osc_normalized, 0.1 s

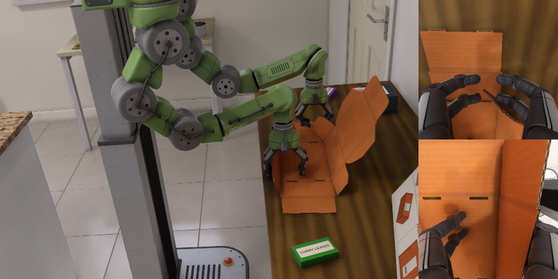R 380 -59 16, 2 1 -100, -100 3 -2, 83, tips 18 -47 146, 18 52 146, -18 47 147, -18 -48 146. L 502 189 35, 0 -3 -100, 100 -6 0, 24, tips 19 20 131, 18 -20 130, -18 -19 131, -18 21 131. Base. Camera 295 -1319 849, -10 87 -49, 99 6 -11

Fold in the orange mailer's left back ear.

[0.000, 0.000, 0.000, 0.000, 0.000, 0.000, -0.07, 0.000, 0.000, 0.000, 0.000, -0.009, 0.001, 0.000, 0.000, 0.000, 0.000, 0.000, 0.000, -0.027, -0.091, 0.032, 0.012, -0.001, 0.002, 0.62, 0.000, 0.000, 0.000, 0.000, 0.000, 0.000, 0.000, 0.000, 0.000, 0.000, 0.000, 0.000, 0.000, 0.000, 0.000]
